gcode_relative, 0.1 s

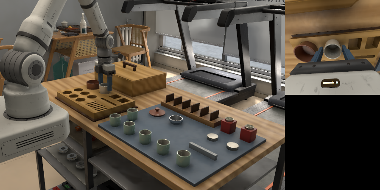R 512 158 64, 0 0 -100, -3 -100 0, 63. Base. Camera -321 -987 554, 64 68 -35, 73 -68 2

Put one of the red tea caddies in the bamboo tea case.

G91 G1 X0.5 Y0.4 Z10.9
